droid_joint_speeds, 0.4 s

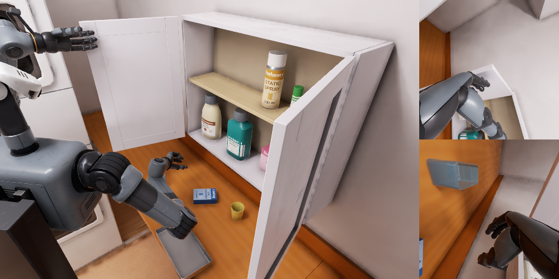R joints -1 45 -35 109 -31 -51 13, 562 -307 1065, 49 -70 -52, 82 57 1, 47, tips 17 15 124, 26 78 125, 6 79 125, -13 40 67. L joints 83 45 -7 115 -118 84 -33, 424 -32 1732, 28 -95 15, -91 -21 36, 96, tips 17 13 122, 29 -106 123, 6 -107 125, -18 -107 121. Torso joints 877. Camera -439 -582 1910, 82 11 -56, 13 -99 0

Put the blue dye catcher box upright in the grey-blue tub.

[-0.07, 0.14, 0.25, 0.08, 0.88, -0.03, -0.06, 0.00, 0.000, -0.050, -0.004, 0.004, 0.042, 0.001, 0.000, 0.054, 0.001, 0.000, 0.000, 0.000, 0.00, 0.00, 0.00, 0.00, 0.00, 0.00, 0.00, 0.00, 0.000, 0.000, 0.000, 0.000, 0.000, 0.000, 0.000, 0.000, 0.000, 0.000, 0.000, 0.000, 0.000]
